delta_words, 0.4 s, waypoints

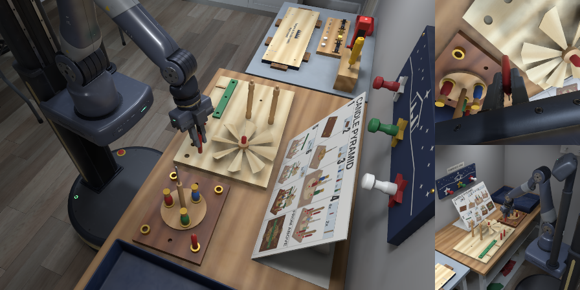R -52 646 554, 18 97 -19, 72 0 69, 13. Base. Camera 774, 0 77 64, 100 0 0

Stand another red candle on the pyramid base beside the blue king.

R right 40 down 11 near 79 tipaway 0 close 6 B500500500
